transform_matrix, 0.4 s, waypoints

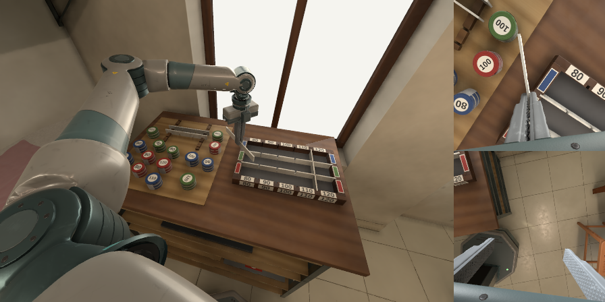R 473 -339 283, 0 0 -100, 0 -100 0, 128. L 620 333 91, 0 0 -100, 90 -45 -1, 3. Base. Head 35 43. Camera 123 47 578, 59 41 -69, 57 -82 0
right matrix: 1.000 0.000 -0.002 0.473 0.000 -1.000 0.000 -0.339 -0.002 0.000 -1.000 0.283; gripper: 0.128
left matrix: 0.446 0.895 -0.005 0.620 0.895 -0.446 0.003 0.333 0.000 -0.006 -1.000 0.091; gripper: 0.003
base: 0.000 0.000 0.000
head: 0.608 0.759

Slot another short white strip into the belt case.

right matrix: 1.000 -0.001 -0.001 0.473 -0.001 -1.000 0.001 -0.339 -0.001 -0.001 -1.000 0.283
left matrix: 0.725 0.689 0.000 0.651 0.689 -0.725 -0.005 0.212 -0.003 0.003 -1.000 0.092; gripper: 0.000
